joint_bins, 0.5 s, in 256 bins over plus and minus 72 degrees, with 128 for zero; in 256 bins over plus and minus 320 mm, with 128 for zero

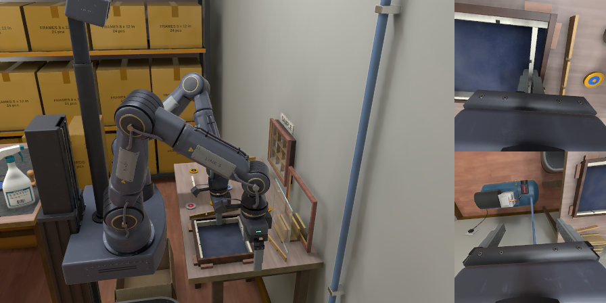R joints -3 13 -25 101 -15 61 -14, 399 -380 202, 0 0 -100, 0 100 0, 110. L joints -17 52 16 112 -52 40 75, 374 10 27, 1 0 -100, 0 100 0, 6. Torso joints 517. Base. Camera 179 -1153 876, 17 89 -43, 98 -18 1

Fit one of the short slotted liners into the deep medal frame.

128 128 128 128 128 128 128 255 128 129 127 127 128 128 128 50 128 128 128 128
